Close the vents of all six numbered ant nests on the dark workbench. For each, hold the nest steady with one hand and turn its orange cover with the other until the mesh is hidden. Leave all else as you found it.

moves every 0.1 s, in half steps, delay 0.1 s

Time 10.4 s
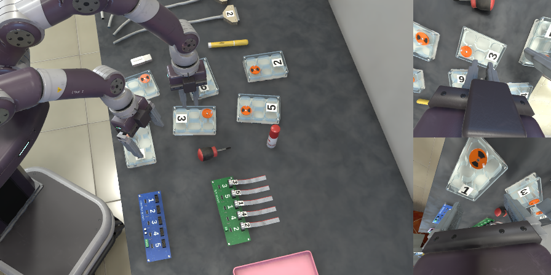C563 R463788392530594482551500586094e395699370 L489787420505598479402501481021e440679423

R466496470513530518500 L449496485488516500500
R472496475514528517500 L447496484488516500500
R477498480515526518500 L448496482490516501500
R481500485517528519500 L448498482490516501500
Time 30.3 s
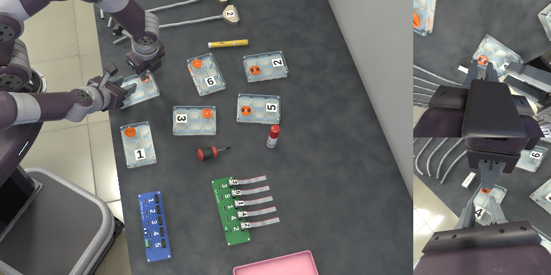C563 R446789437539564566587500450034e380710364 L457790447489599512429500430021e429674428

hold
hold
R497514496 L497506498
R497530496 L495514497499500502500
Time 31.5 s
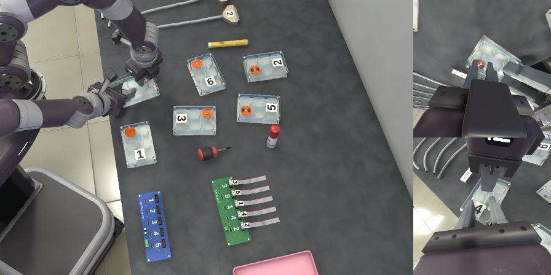C563 R446795437539563568587500450034e379717363 L456796446487598512430500429021e432678429

hold
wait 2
L498500499
L503500502
L508500507
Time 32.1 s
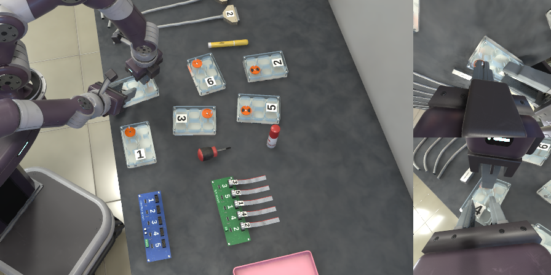C563 R446795437539562568587500450034e379717363 L456796446487598512430500429004e432678429

L509500512
L505500516
L501500519
L498500520
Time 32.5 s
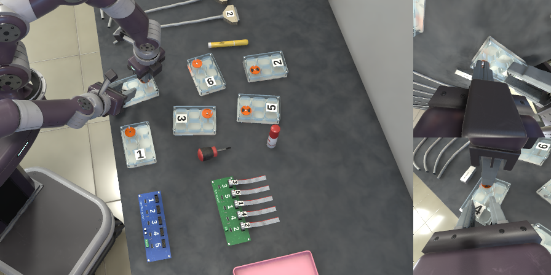C563 R446795437539562568587500450034e379717363 L457796448487598512430499429004e433678430

hold
L500500504500500500519
hold
hold
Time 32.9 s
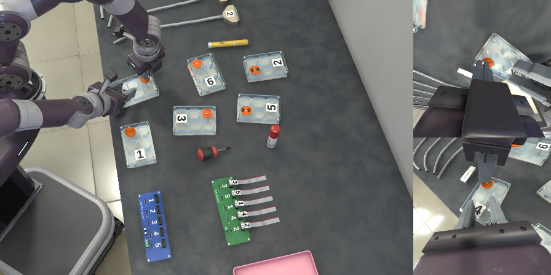C563 R446795437539562568587500450034e379717363 L457796451487598512430499429016e433679431

hold
hold
hold
R496496495 L498486499
R496474491 L504472497500498500503
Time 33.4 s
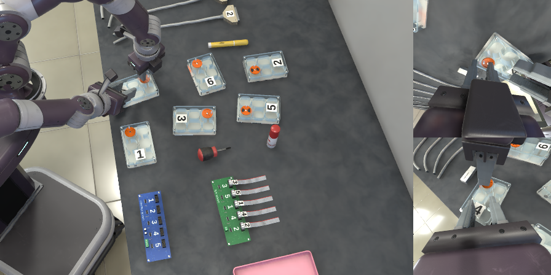C563 R445795437539563567587500450034e379717363 L457796451487598512430499429023e433679432

R502460471500504500500 L524468490495490493500
R506462444503506499497 L547472481489480487514
R511470419504508497500e493464459 L570478473488476484500e503498502
R515474403504508497500 L588484469486476483511
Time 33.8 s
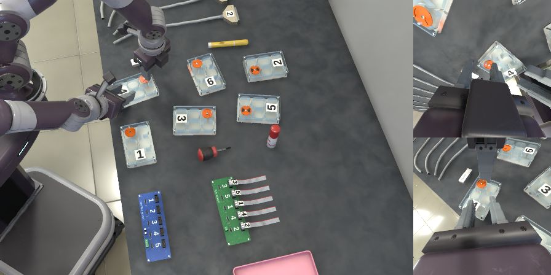C563 R446788428541563567585500448034e378710359 L464790448492599506437500422040e431676431

R517480395503508499500 L595488469488476484500
R517486395501508498500 L594490468488478484511
R517488395501508498495 L595494466491480483500
R517488392501508498493 L596494467492482482510
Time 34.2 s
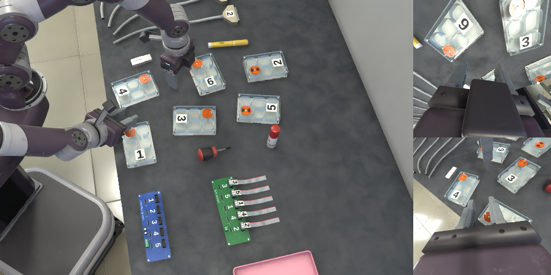C563 R451784406546560565582500442026e376704349 L485788442503600498452499412062e436679429

R517492392501508498500 L596496467492482482500
R518494393501506498500e500498475 L596498467493480484511e542528491
R518496393503506499500 L596502467494480483500
R517496392504508497496 L594504468494480483510
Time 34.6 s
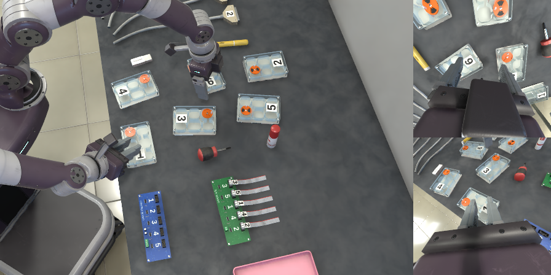C563 R455782384550559564579500438024e375702339 L506787435514599494465500406083e445685427

R517498392502508497500 L595504466495480481500
R516500394501508498500 L595506466494478478500
R515504399501508498500 L591510468495478476500
R513506407502510497500 L582512472497478477500
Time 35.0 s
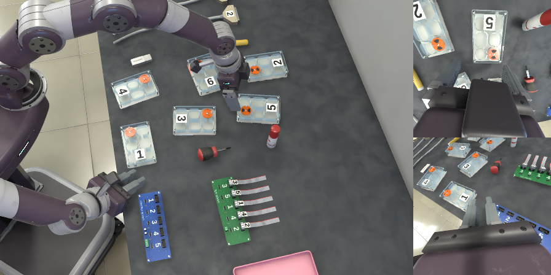C563 R459782361554557562575500434020e377702330 L527789429528596494480500402093e453694424

R510506428502510497500 L563512478497480480500
R506506448502508497500 L545512484496482482500
R501504473 L523506492498488487500
L506500497
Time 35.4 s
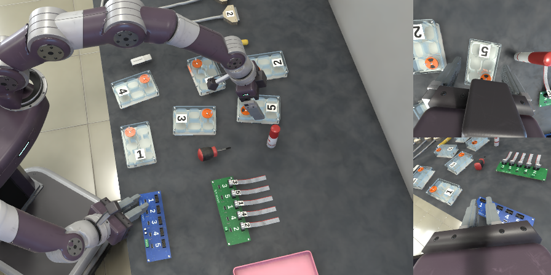C563 R462784347559554560571500430020e378704323 L540792425540592497493499400093e457702421

hold
hold
L501522498500500496500
L502542497
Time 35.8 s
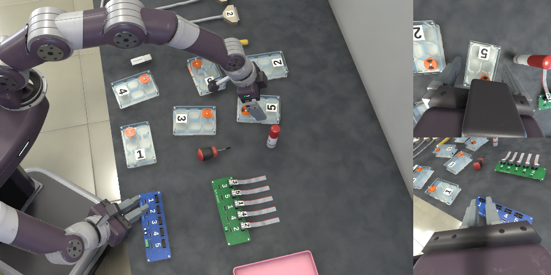C563 R462784347559554560571500430020e378705323 L540793425542591497494500400093e457702420

L500540496500500496500
R498498499 L499522497
L496510500
hold
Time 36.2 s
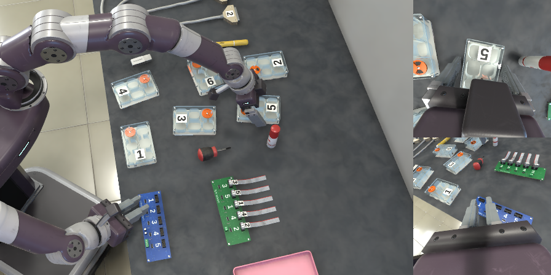C563 R462784347559554560571500430020e378705323 L541800424544590497494500400093e459707420

hold
L498496499500500500474
hold
hold
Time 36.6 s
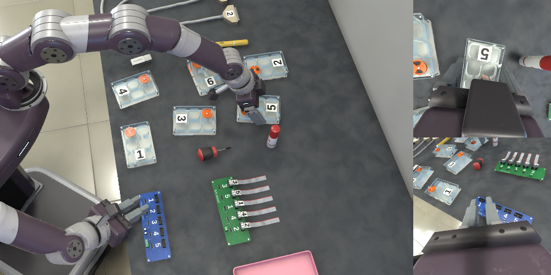C563 R462784347559554560571500430020e378705323 L541800424544590497494500400079e459708420

hold
L497494501
L497482501
L498464499
L497440498
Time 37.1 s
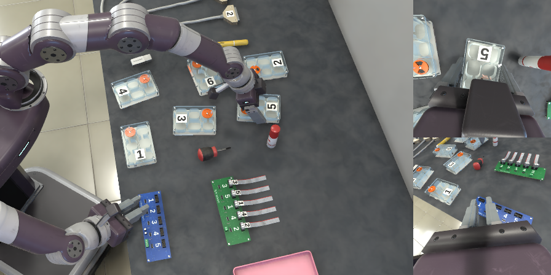C563 R462784347559554560571500430020e378705323 L541798424544590497494500400079e459707420

L493424496
L474436485500510500500
L453458469500520500500
L436474451500522500500
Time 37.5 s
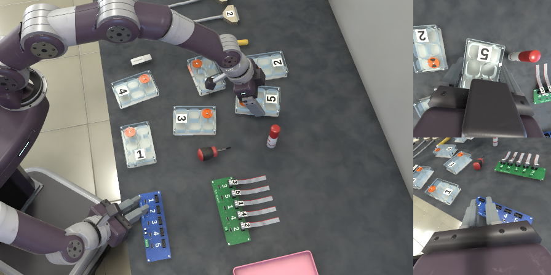C563 R462784347559554560571500430020e378705323 L538786422544590495489500401079e455697420

L423482436501520503500
L418488429501518503500
L417492426499516502500
L418496425499516502500
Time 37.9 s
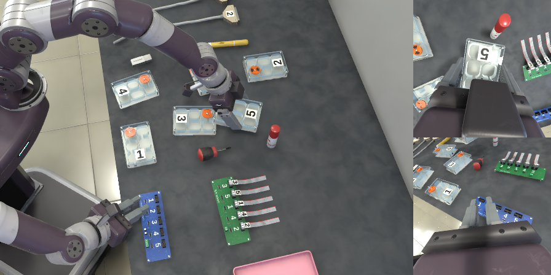C563 R462784347559554560571500430020e379705323 L522782408543590490476501403079e446685415

L418498425499514502500
L421502424499514502500
L421504424499514502500
L422506422499516502500
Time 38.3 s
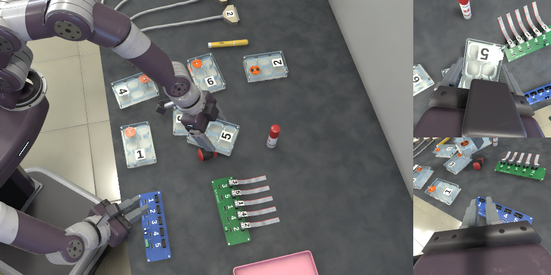C563 R462784347559554560571500430020e379705323 L506783392541590485466500406079e437679408

L424508423500516500500
L427512425500514500500
L437514433499514502500
L450512447499514502500
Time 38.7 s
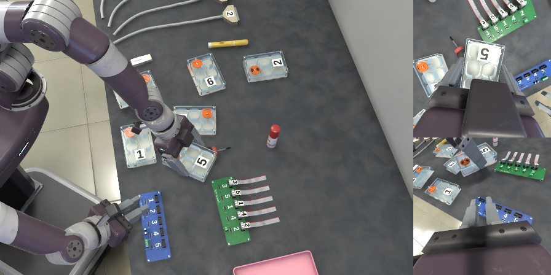C563 R462784347559554560571500430020e379705323 L491785376540590482456501410079e429677400

L464514462497510501500
L481538480
L492560493500502500500
L498556499
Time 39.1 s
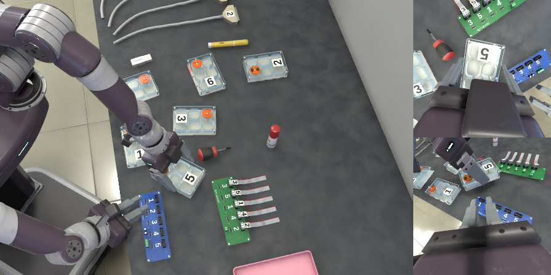C563 R462784347559554560571500430020e379705323 L485792369538590479451500413079e425682397

L498540499
L497520501
L497508501500500500515
hold
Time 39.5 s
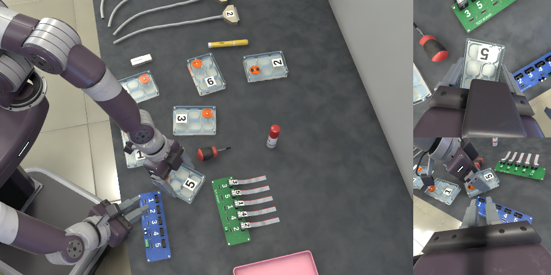C563 R462784347559554560571500430020e379705323 L485800369538590479451500413079e425691397

hold
hold
R500498504e505496498 L500496500
R511496522e518488508 L504484497503500504500e503500499
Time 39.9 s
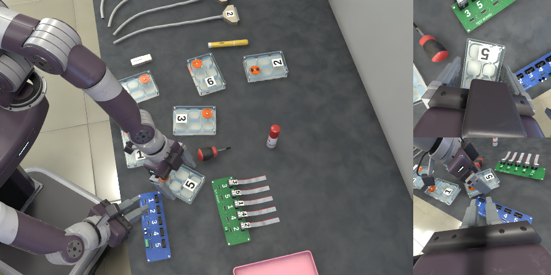C563 R462784347559554560571500430020e379705323 L485800369538590479451500413094e426691397

R520496541 L511470492505500507500
R524496548 L516472493506500510500
R524496543 L518480489505500512500
R520496541 L516486488507500513500
